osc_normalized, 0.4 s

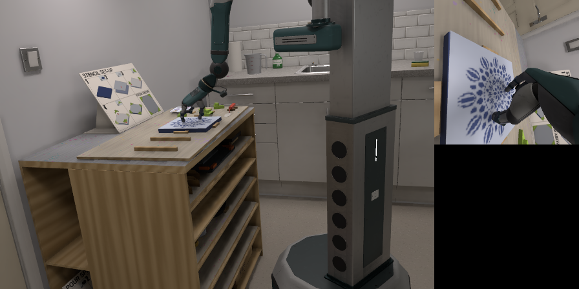R 457 363 894, 40 -12 -91, 31 95 0, 36, tips 15 11 124, 15 82 125, 7 43 75. Base. Camera -869 1216 1227, 77 -57 -28, -61 -79 -9

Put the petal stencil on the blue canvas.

[0.007, -0.001, 0.000, -0.007, -0.004, 0.017, 0.24, 0.006, -0.006, 0.004, 0.000, 0.000, 0.000, 0.000, 0.000, 0.000, 0.000, 0.000, 0.000]
